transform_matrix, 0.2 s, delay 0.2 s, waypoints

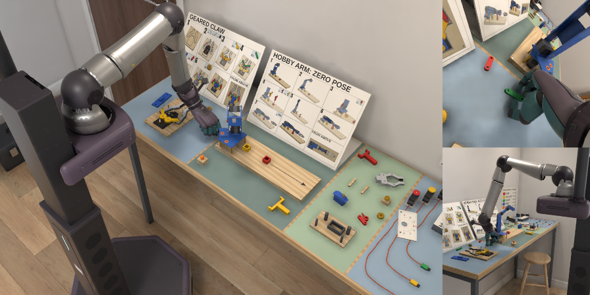R 517 -23 -3, 0 0 -100, 8 -100 0, 12, tips 17 27 106, 18 66 108, 7 43 74, -10 40 66, -22 39 59. Base. Camera -392 -955 1248, 50 48 -72, 67 -74 -3
matrix: 0.996 0.085 -0.004 0.517 0.085 -0.996 0.002 -0.023 -0.004 -0.003 -1.000 -0.003; gripper: 0.012; thumb: 0.017 0.027 0.106; index: 0.018 0.066 0.108; middle: 0.007 0.043 0.074; ring: -0.010 0.040 0.066; little: -0.022 0.039 0.059
base: 0.000 0.000 0.000

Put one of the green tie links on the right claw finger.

matrix: 0.995 0.095 -0.002 0.518 0.095 -0.995 0.003 -0.023 -0.002 -0.003 -1.000 -0.005; gripper: 0.006; thumb: 0.017 0.032 0.106; index: 0.018 0.062 0.108; middle: 0.007 0.044 0.072; little: -0.021 0.039 0.058
base: 0.000 0.001 0.000
